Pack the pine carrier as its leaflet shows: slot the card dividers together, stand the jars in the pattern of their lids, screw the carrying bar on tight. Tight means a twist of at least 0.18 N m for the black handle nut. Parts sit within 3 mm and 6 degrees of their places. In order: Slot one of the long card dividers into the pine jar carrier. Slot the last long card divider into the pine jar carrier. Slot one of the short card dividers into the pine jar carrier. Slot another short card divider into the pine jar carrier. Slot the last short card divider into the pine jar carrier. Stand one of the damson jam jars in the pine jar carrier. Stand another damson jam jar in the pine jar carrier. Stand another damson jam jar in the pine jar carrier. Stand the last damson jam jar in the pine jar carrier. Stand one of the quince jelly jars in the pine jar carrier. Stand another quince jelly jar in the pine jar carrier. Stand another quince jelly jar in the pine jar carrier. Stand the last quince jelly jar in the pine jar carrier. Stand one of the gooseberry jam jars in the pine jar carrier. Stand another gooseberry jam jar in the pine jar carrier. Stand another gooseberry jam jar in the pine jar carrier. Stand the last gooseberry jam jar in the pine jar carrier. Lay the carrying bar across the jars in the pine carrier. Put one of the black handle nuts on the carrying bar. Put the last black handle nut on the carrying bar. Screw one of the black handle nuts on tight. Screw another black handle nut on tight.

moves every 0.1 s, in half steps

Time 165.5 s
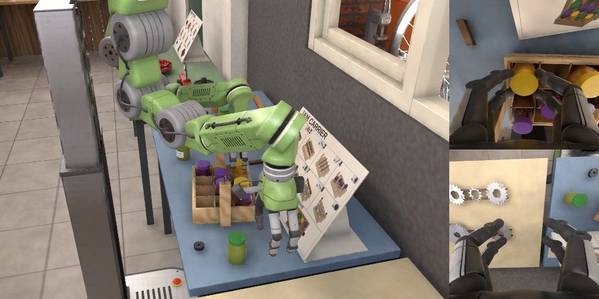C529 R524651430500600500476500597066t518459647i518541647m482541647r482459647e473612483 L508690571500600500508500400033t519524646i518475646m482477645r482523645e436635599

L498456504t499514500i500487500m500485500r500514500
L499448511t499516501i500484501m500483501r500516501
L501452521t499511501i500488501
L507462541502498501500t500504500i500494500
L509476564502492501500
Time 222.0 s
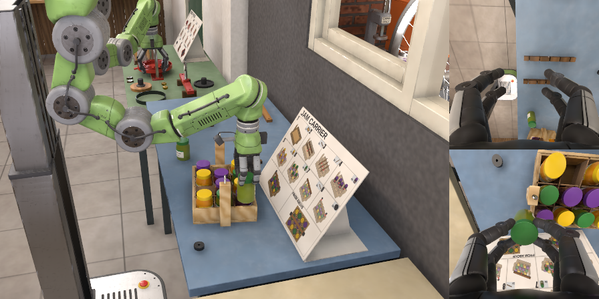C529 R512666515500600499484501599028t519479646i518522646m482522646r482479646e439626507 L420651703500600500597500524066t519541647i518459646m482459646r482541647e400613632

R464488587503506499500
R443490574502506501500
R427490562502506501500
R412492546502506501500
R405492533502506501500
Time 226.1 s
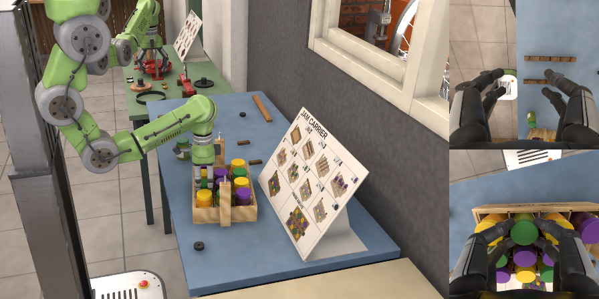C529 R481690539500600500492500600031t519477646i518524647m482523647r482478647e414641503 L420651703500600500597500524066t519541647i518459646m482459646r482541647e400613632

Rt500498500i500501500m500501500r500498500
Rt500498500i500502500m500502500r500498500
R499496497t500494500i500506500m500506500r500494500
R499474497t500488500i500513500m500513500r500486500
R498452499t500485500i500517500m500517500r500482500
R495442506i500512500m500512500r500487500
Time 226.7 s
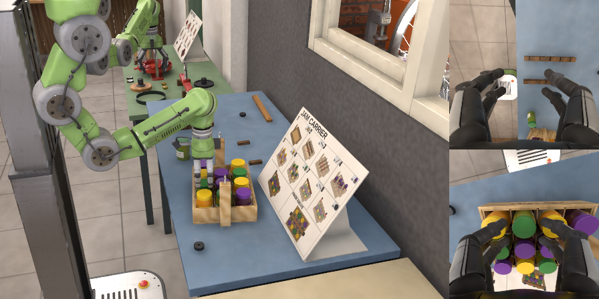C529 R480683539500600500493500600059t519463647i518538647m482538647r482462647e414640504 L420651703500600500597500524066t519541647i518459646m482459646r482541647e400613632

R492444516i500506500
R487458536500492500500r500498500
R481474557499484502500
R474484579500476500500
R468490596500470500500e526490529
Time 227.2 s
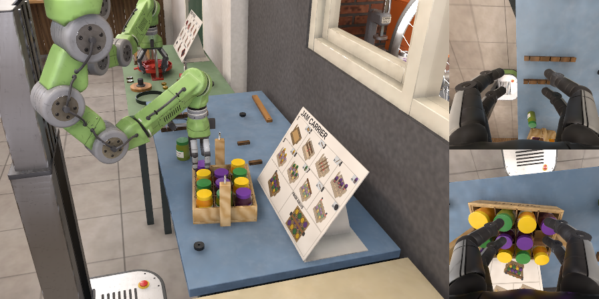C529 R476675554501600499479501598066t519459646i518541647m482541647r482459647e418636507 L420651703500600500597500524066t519541647i518459646m482459646r482541647e400613632

R464498605502470501500e527488536
R463502607502470501500e527492545
R464504605502470501500e528498552
R464504605502470501500e523496558
R464504605504470502500
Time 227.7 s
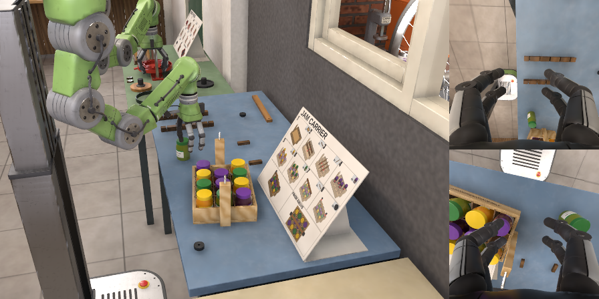C529 R467676583500600498453501588066t519459646i518541647m482541647r482459647e426634520 L420651703500600500597500524066t519541647i518459646m482459646r482541647e400613632

R464506605504468502500
R464508605503468499500
R465510603503470499500
R470516588504476502500
R477520569504484502500
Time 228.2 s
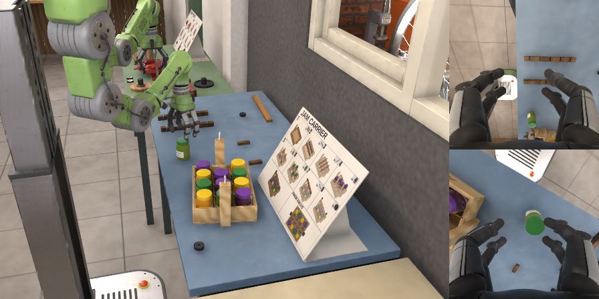C529 R458680610499600498432501573066t519459646i518541647m482541647r482459647e430631539 L420651703500600500597500524066t519541647i518459646m482459646r482541647e400613632

R483526543504492500500
R492530521
R497522505
hold
R499500497
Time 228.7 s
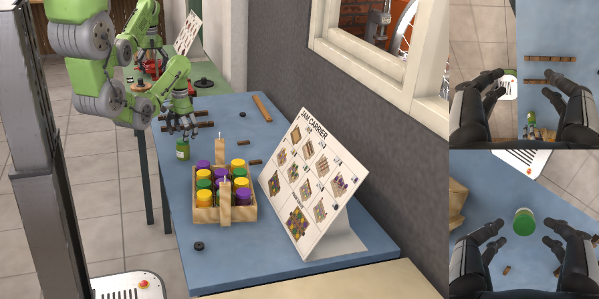C529 R457684615500600500430500572066t519459646i518541647m482541647r482459647e430631543 L420651703500600500597500524066t519541647i518459646m482459646r482541647e400613632

hold
R499502497t500503500i500497500m500497500r500503500
R499514497t500508500i500492500m500492500r500508500
R501526498t500512500i500488500m500488500r500512500
R499530497t500512500i500488500m500488500r500512500
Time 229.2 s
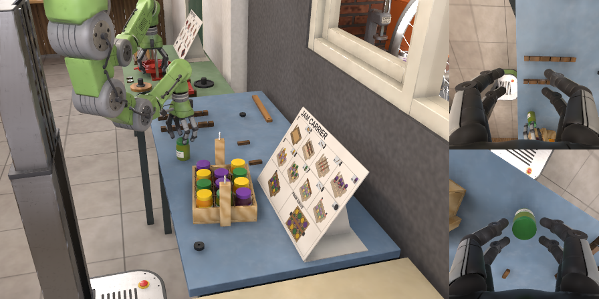C529 R457689615500600500430500572048t519469647i518532647m482532647r482467647e430632543 L420651703500600500597500524066t519541647i518459646m482459646r482541647e400613632

R499526497t500512500i500487500m500488500r500512500
R499518497t500503499i500495499m500496499r500504499
R499508497t500511497i500482495m500483495r500518495
Rt500504500i500499500m500496500r500504500
R499500497t500500501i500498500m500499500r500501500
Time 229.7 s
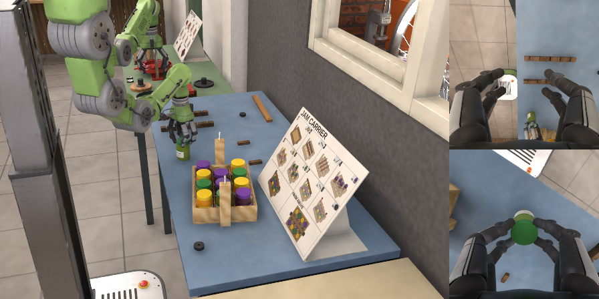C529 R457692615500600500430500572030t519478646i518523647m482524646r482477646e430633542 L420651703500600500597500524066t519541647i518459646m482459646r482541647e400613632

R499500497t500509497i500484495m500485495r500515495
Rt499519492i500470487m500471488r500528488
R499494497t499521491i500468485m500469486r500530486
R499486497t499519492i500471487m500472488r500528488
R498476499t499518493i500473488m500474489r500527489
R498470499t499517493i500474489m500475490r500526489
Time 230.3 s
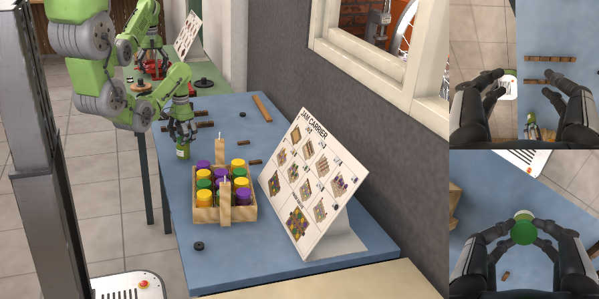C529 R457690615500600500430500572026t519479646i518521646m482521645r482479646e430633542 L420651703500600500597500524066t519541647i518459646m482459646r482541647e400613632

R499466497i500475489m500476490r500525489
R499470497t499516493
hold
R498494499
hold
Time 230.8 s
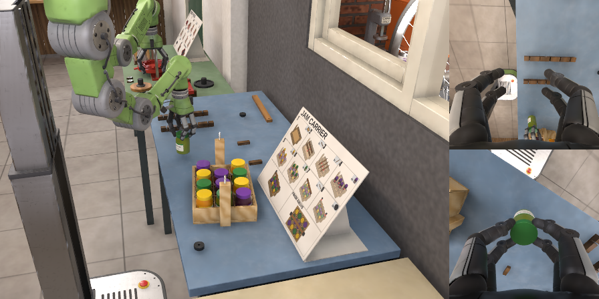C529 R457685615500600500430500572026t519479645i518521646m482521645r482479646e430631543 L420651703500600500597500524066t519541647i518459646m482459646r482541647e400613632

hold
R501474494
R504452487500498500500
R510448476500494500500
R516458463500488500500
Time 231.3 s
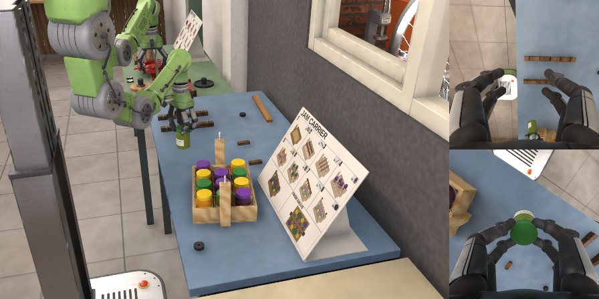C529 R458677613500600500429500571026t519479645i518521646m482521645r482479646e430630542 L420651703500600500597500524066t519541647i518459646m482459646r482541647e400613632

R524464447500478500500
R532466431500468500500
R537470420498462499500
R539474417498462499500
R542478416498462499500
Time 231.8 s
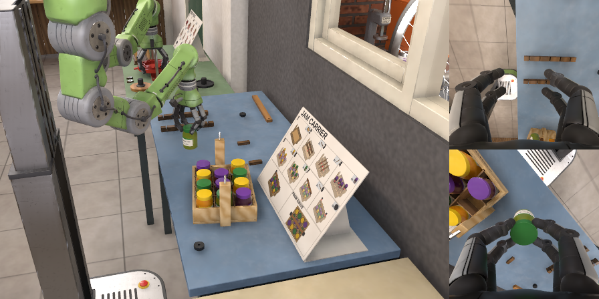C529 R467669595500600501412499548026t519479645i518521646m482521645r482479645e430628530 L420651703500600500597500524066t519541647i518459646m482459646r482541647e400612632

R543478414498462499500
R544478417498462499500
R544480419498462499500
R551482425498462499500
R555486434498462499500
